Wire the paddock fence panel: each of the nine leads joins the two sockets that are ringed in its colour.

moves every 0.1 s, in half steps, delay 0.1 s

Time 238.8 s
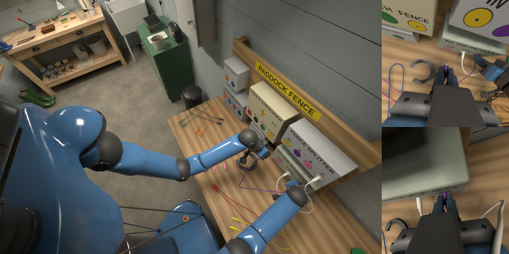C556 R598741305540585535542517411019e511675238 L561711338546588505542482411012e461683314

hold
hold
hold
R498494499
R499486497501500498500
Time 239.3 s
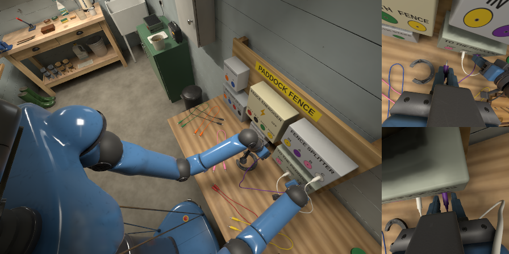C556 R598741305540585535542517411030e511675238 L561711338546588505542482411012e461683314

R490476493
R477464484
R459458475
R443460467
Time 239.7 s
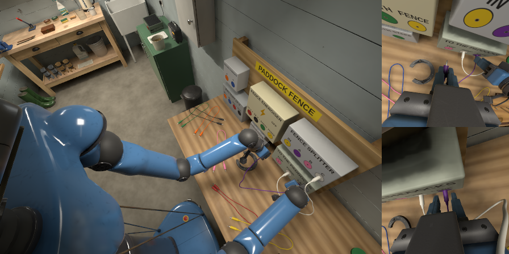C556 R595736303541584535542517411030e507678235 L562711338546588504542482411012e461683314

R425466462 L500494496
R410474456 L502490492
R397478452 L506480483501500498500
R387480449 L510470471502502496500
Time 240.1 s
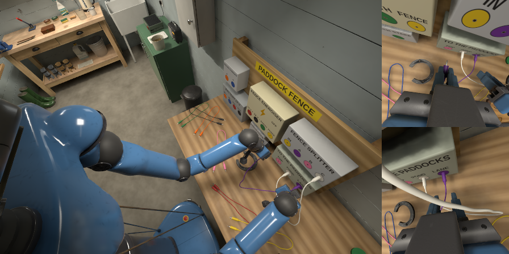C556 R577727294541584535542517411030e488689222 L562709337547588505542482411012e462683314

R382478445 L517460462
R381474439 L523450455501500498500
R398462439 L526448453501500498500
R431444438 L529454456
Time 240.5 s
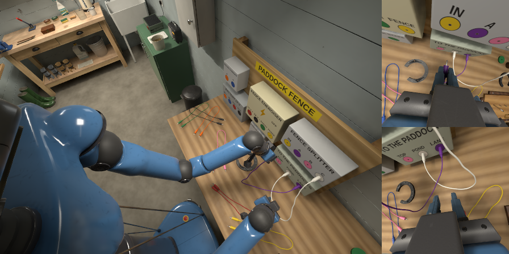C556 R555723283541584535542517411030e473693211 L565701329548587505541483411012e465681312

R467434441497498501500 L529464470
R502432447495498502500 L524478483498500504500
R519442458494498504500 L515490492
R523462472495498506500 L508496497
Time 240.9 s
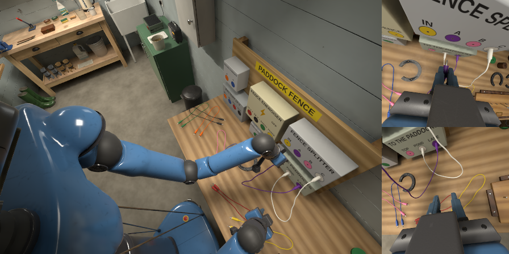C556 R546709270541585534543516411030e466694205 L571694322548588505541483411012e472677310

R515480483495498504500
hold
hold
hold
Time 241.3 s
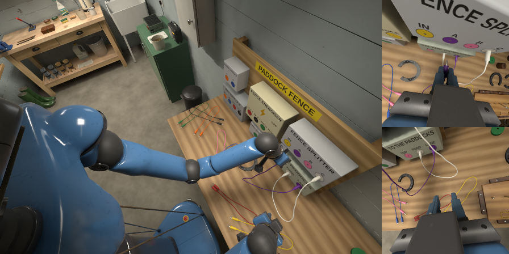C556 R549704266538587532543514411030e471694208 L572693322547588505541483411012e473676310

hold
L519500512
L539500520500498500500
R502500501 L543498522
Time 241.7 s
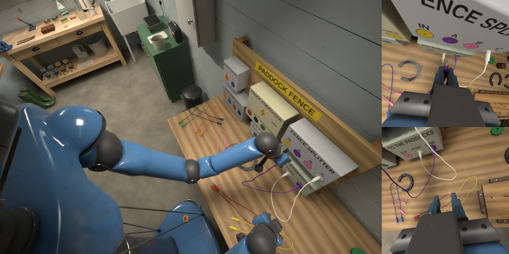C556 R549703266538587532543514411030e471694208 L575693324547588505542483411012e476674311

L538498517
L531498514
L521498511
L517498511
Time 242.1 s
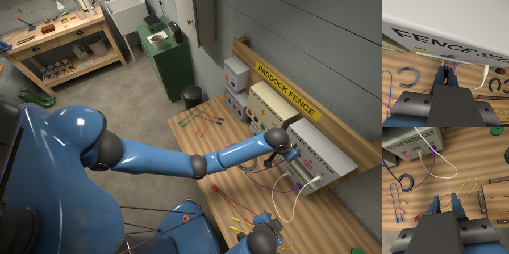C556 R550704266538587532543514411030e471694208 L582693327547588505542483411012e481670312

L518498509501500498500
L521500511
L523498512502498496500
L526498515503498495500
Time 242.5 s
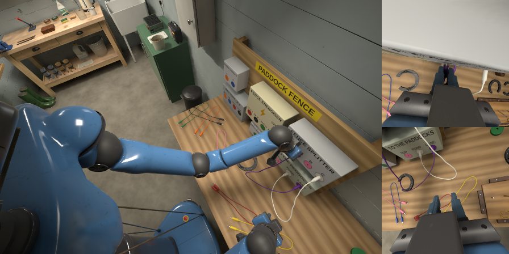C556 R549703266538587532543514411030e471694208 L585693328547588505542483411012e484667313

L531498518
L526498515
L522498514
L513500509
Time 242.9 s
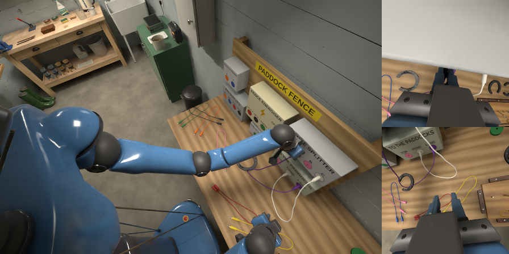C556 R548703265538587532543514411030e471694208 L587693329546588505542483411012e485665314

L506500505502500496500
L505502503
hold
hold
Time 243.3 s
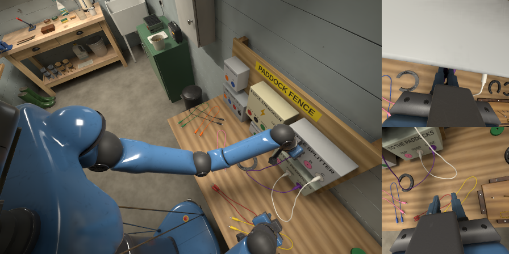C556 R549703266538587532543514411030e471694208 L587693329547588505542483411012e484666313

hold
hold
L504502502500500500500
hold
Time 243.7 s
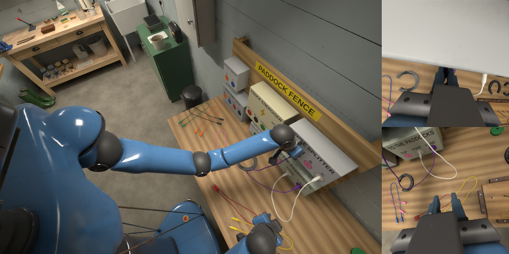C556 R549703266538587532543514411030e471694208 L587693329547588505542483411012e485666313

hold
hold
L502500501500500500500
hold
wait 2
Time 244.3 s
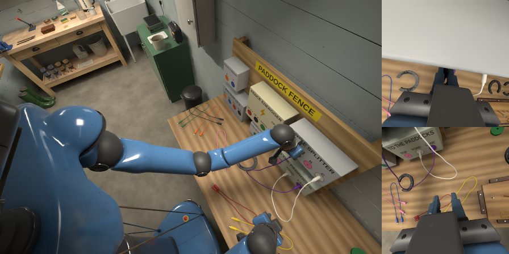C556 R549703266538587532543514411030e471694208 L587693329547588505542483411012e485666313

hold
L500500500
hold
hold
hold
L500500500500500500519
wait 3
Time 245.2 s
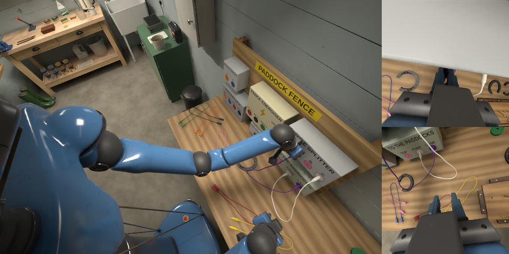C556 R549703266538587532543514411030e471694208 L587693329547588505542483411012e484666313

hold
hold
R498498499502502501500 L498496499
R497500501506508505500 L493486501501498498500
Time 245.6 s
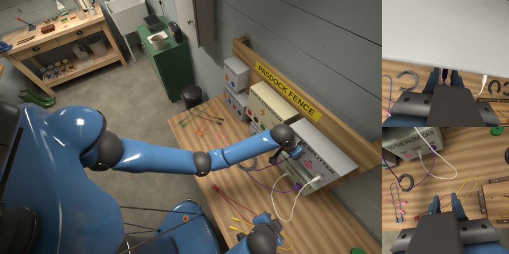C556 R549704266538587532543514411030e471694208 L587693329547588505542483411031e484666313

R493500505513516509500 L485472499502498496500
R487500509520522513500 L468458493502500496500
R480500512527528518513 L452452489501502494504
R471502517533534523500 L437460483504506488500
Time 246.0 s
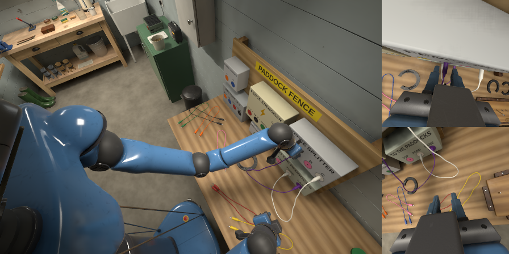C556 R548704267536586536532525409030e470694207 L583687329548587506542483411031e482668313

R462500521536536530500 L424476482508512484500
R451500529536536534500 L410494483512522486500
R444500534536534539500 L400512489518532491500
R435504539535532542500 L392534501526544497500
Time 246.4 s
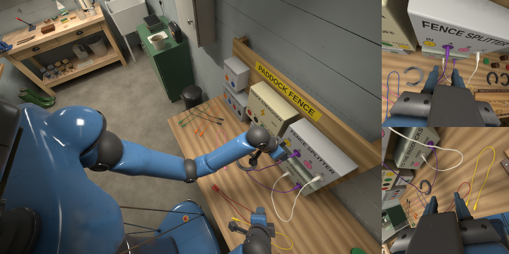C556 R540704272529582549499552415043e464694204 L567682325557582506532484406035e469679311

R431504543533530546500 L391552512531554505500
R431504543530528551500 L398564520532560512500
R433506540526528554500 L406576526531564518500
R435506539522528554500 L417586532528566521500
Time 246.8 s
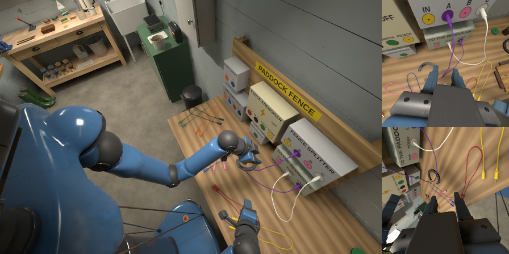C556 R524705282512575565455563436043e458693198 L541694327555583500488508401035e444690309

R439508536521526556500 L424592535520566522500
R445508533518526556500 L432594537514566521500
R452508527514528556500 L436598537510566521500
R462508521509528556500 L446600535503568517500
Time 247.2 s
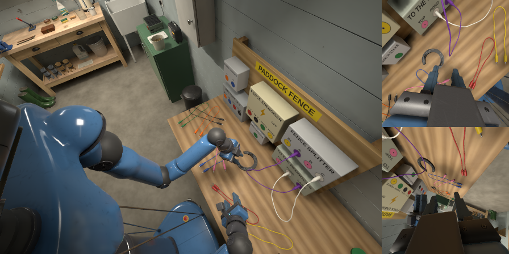C556 R512706288499568573425548455043e456692196 L527711334541590490445516418035e437692310

R471508517507526553500 L455596531495568515500
R480508512506522546500 L466588527488566510500
R487506509505520538500 L475580523484562505500
R493506505502516530500 L483566516480554503500
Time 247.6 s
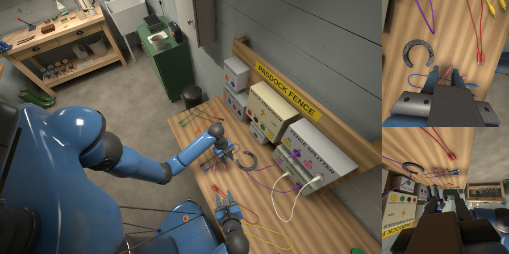C556 R505708292488561579405515474043e455692194 L517732341522593470411506455035e438691315

R495504502501512521500 L489550508481544502500
L494532504485532499500
L496516500489518499500
hold
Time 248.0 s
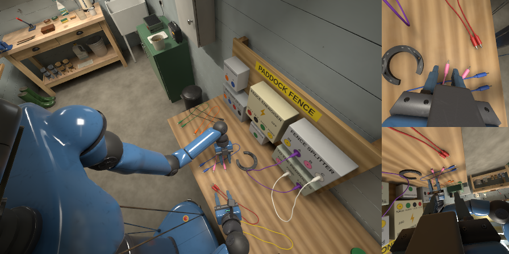C556 R504709293486558580401500483043e454692194 L514744343508587452401501487035e446688322

L500500500500502500500
hold
hold
hold
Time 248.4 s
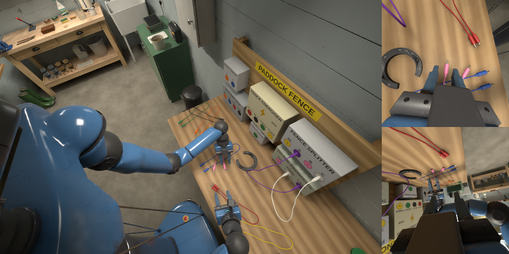C556 R504709293486558580402500483043e454692194 L514745343506586450400501490035e447687324

L497508496503500499500
R500500500502500501500 L496518494504500497500
L495532493
L495540493500498500500
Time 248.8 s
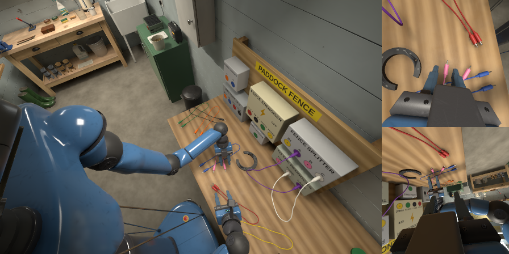C556 R504709293486557581402500483043e454692194 L513748342507587451401502490035e446688322

L496536495498498504500
L499526497497500505466
L500512500
hold
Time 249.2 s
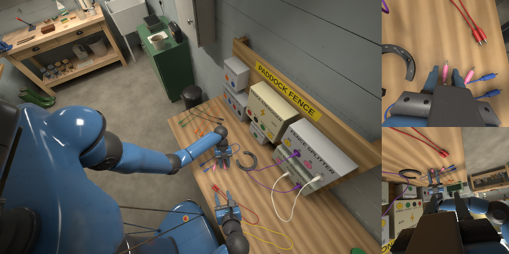C556 R504709293486557581402500483043e454692194 L513755341505587450401500490035e448687323

L498500499
hold
hold
hold
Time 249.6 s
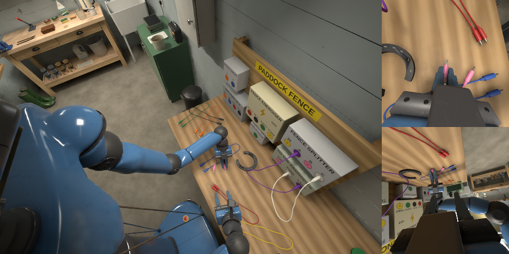C556 R504709293486557581402500483043e454692194 L512755341505587450401500490011e447687323

hold
L500498500
L500488504496498500500
L502474510492494498500
L503460515488480496500
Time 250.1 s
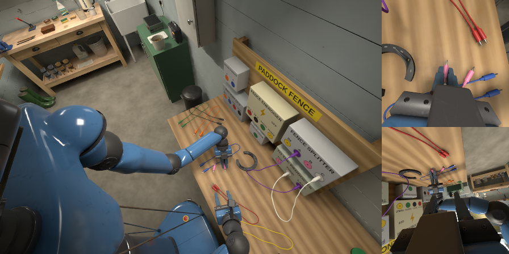C556 R504709293486557581402500483043e454692194 L513754342505586449401500489011e447687324

L503450520482466495500
L501442525478454491500
L501434530473448486500
L502424535465454480500
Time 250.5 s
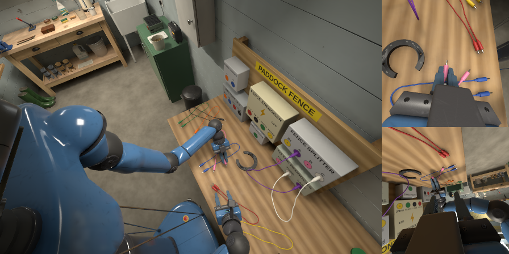C556 R504709293486557581402500483043e454692194 L513743346522579442406501466011e443688325

L504414540459466470500
L504406545456476464500
L504398545454482459500
L502390541453484456500
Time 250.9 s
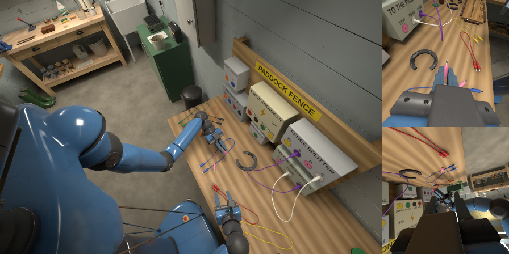C556 R504709293486557581402500483043e454692194 L514725354553553433420505441011e438688328

L496386534450484452500
L493382523449482450500
L489382512449482450500
L484382501450482452500
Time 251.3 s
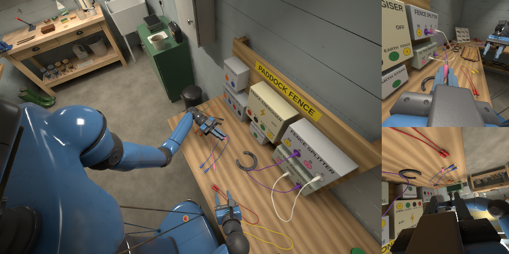C556 R504709293486557581402500483043e454692194 L513697362573498432432507427011e434688331

L480384490453484456500
L474390480460488464500
L469394468469492473500
L468394461481496484500
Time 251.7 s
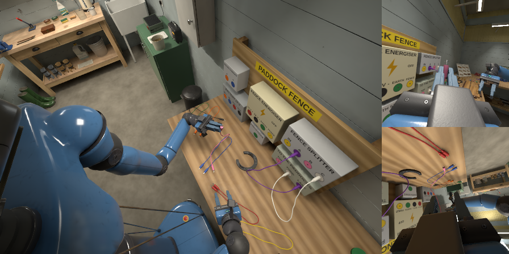C556 R504709293486557581402500483043e454692194 L509676361574460445441502419011e430691322

L468392452493498492500
L470388449
L472384445
L476382445
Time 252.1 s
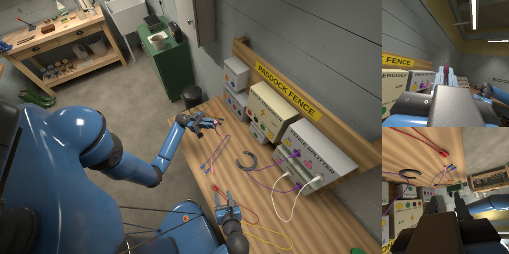C556 R504709293486557581402500483043e454692194 L502652351572451451443500418011e424693310

L482382451
L488386462
R499500502 L492392476
R500508504501502498500 L496396489
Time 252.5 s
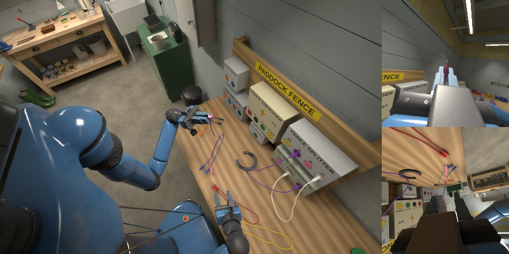C556 R504709293486557581402500483043e454692194 L497627341572451450443500418011e423693308

R499518511503502499500 L500398496
R497536519504502500500 L501404498
R496552525504504500500 L500414500
R495566531 L500440500
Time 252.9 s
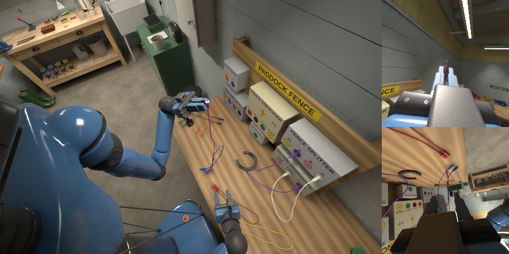C556 R504714295487556582401500484043e454692193 L497605339572451450443500418011e429691320

R494576538 L499474497
R492580543499498502500 L500518500
R491578545497498501500 L500552500
R493568541497498501500 L500566500
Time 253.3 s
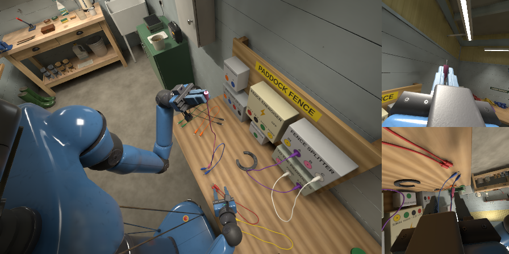C556 R502730304487555582401500484043e458693195 L497599339572451451443500418011e432690325

R491556536497498501500 L498566499
R493540528498498499500 L498552499
R495524518 L498532499
R498512508498500499500 L501516498
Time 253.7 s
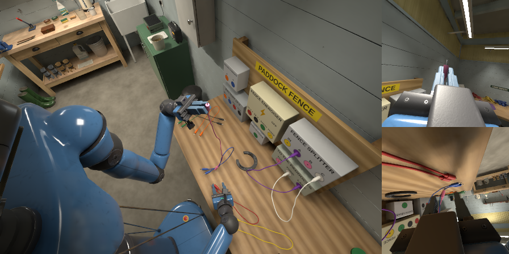C556 R500743312485556581401499483043e463693200 L497612339572450451443500418011e426693314

hold
hold
L498498499
hold
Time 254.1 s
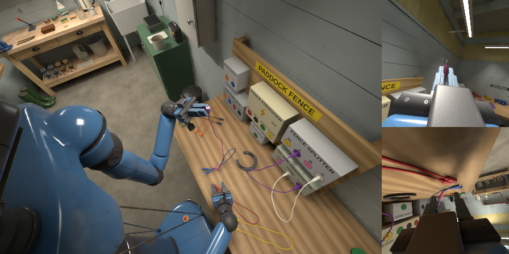C556 R500744313486557581401500483043e464694201 L497614339572451451443500418011e426693313

hold
hold
R499498497
hold
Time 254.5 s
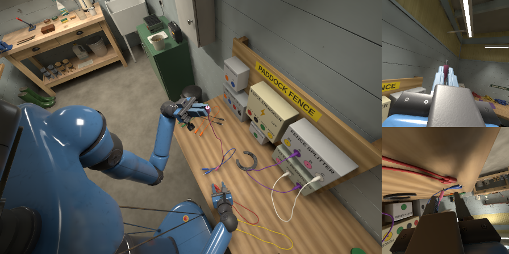C556 R500744313486557581401500483043e464694201 L497614339572451451443500418011e426693313

hold
hold
L501488503
L503476504
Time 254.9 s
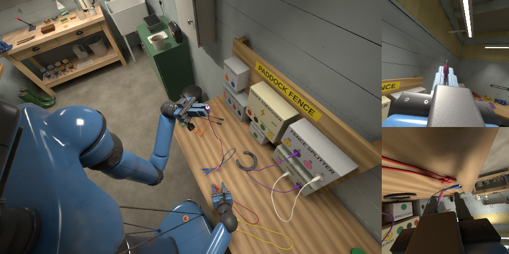C556 R500744313486557581401500483043e464694201 L497613339572451451443500418011e426693314

L505460507
L506444510
L508432511
L508426511
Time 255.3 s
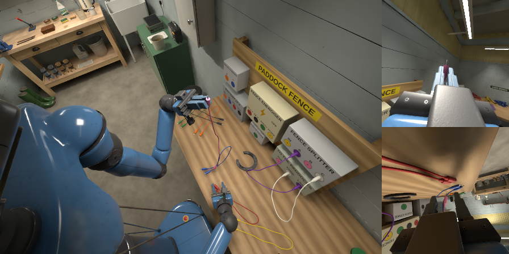C556 R500744313486557581401500483043e464694201 L498602341572451450443500418011e431690324

L508422511
L507424513
L507424513
L507422513
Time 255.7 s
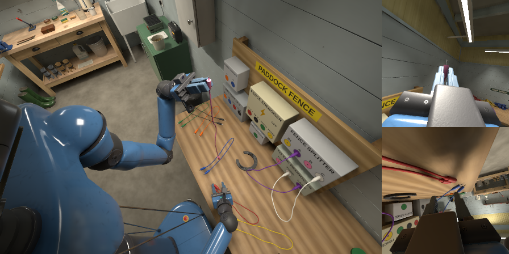C556 R500744313486557581401500483043e464694201 L500587344572451450443500418011e438686335

L508424511
L508426511
L508430511
L506436510
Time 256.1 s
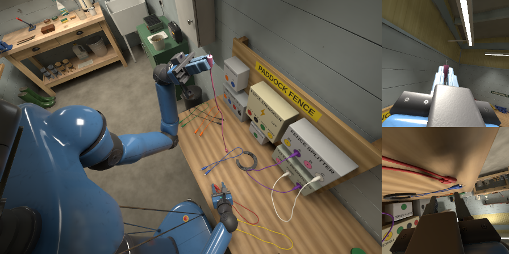C556 R500744313486557581401500483043e464694201 L502571346572451450443500418011e446676350

L504452506
L501470503
L500486500
hold
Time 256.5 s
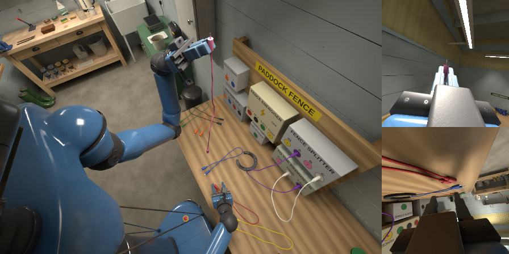C556 R500744313486557581401500483043e464694201 L502562348572451451443500418011e451668359

hold
hold
hold
hold
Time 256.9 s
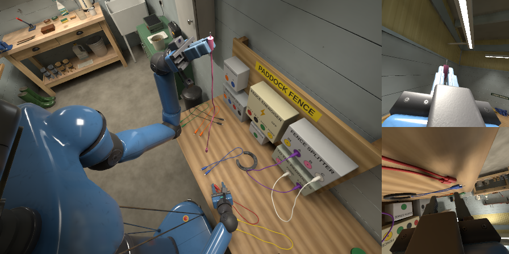C556 R500744313486557581401500483043e464694201 L502562348572451451443500418011e451668358

hold
hold
hold
hold
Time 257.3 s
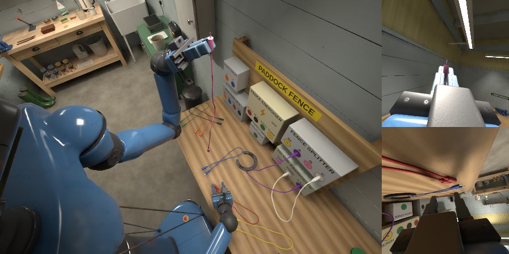C556 R500744313486557581401500483043e464694201 L502562348572451451443500418011e451668358

hold
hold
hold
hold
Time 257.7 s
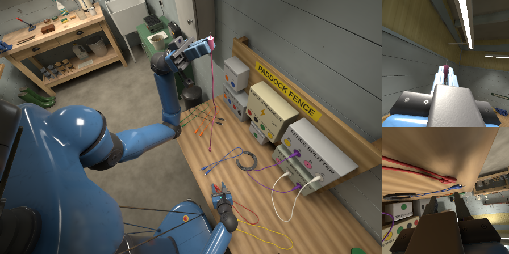C556 R500744313486557581401500483043e464694201 L502562348572451451443500418011e451668358

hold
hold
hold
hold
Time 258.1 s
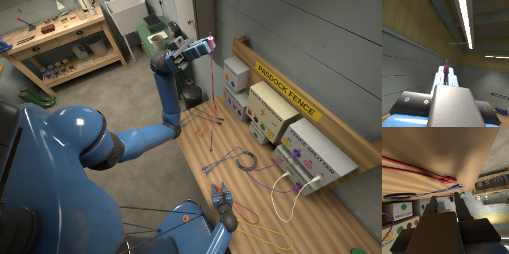C556 R500744313486557581401500483043e464694201 L502562348572451451443500418011e451668358

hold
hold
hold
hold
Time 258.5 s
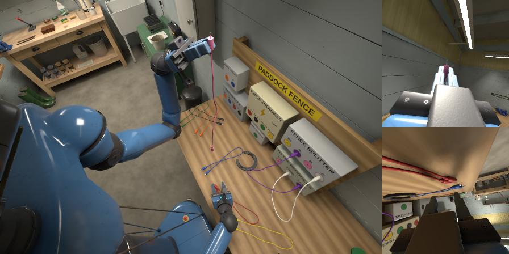C556 R500744313486557581401500483043e464694201 L502562348572451451443500418011e451668358

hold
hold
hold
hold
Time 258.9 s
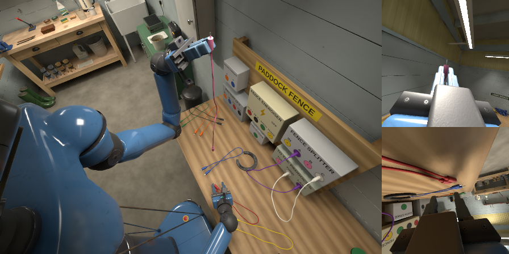C556 R500744313486557581401500483043e464694201 L502562348572451451443500418011e451668358

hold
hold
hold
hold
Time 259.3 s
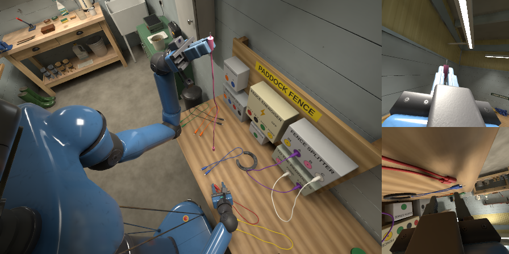C556 R500744313486557581401500483043e464694201 L502562348572451451443500418011e451668358

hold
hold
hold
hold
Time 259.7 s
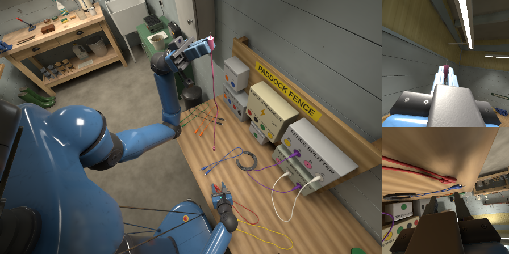C556 R500744313486557581401500483043e464694201 L502562348572451451443500418011e451668358

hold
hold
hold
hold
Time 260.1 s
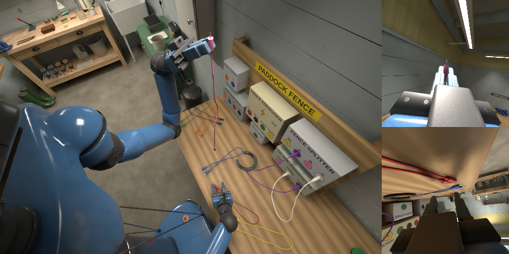C556 R500744313486557581401500483043e464694201 L502562348572451451443500418011e451668358

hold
L500502500
R504500500 L501510498
R512498499 L502518496
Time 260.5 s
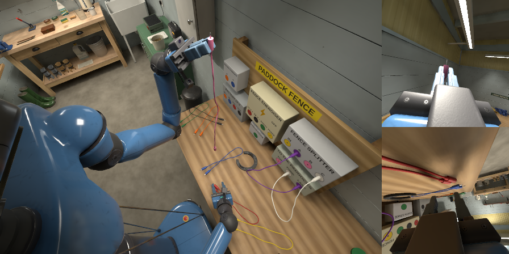C556 R500744313486557581401500483043e464694201 L503562348572451451443500418011e450668358

R521498497 L505534491
R529500497 L508550488
R536500496500498500500 L510564485
R540498496 L511572483
